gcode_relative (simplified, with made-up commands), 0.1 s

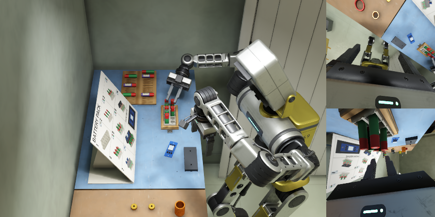R 269 -433 109, 64 64 -43, -75 65 -15, 27. L 341 23 335, 0 0 -100, 0 -100 0, 110. Base. Camera 831 918 1484, -26 -67 -70, -93 36 0

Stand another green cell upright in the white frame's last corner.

T1 G91 G1 X2.9 Y-5.6 Z3.1 A-3.1 B-0.4 C2.8 S27.0
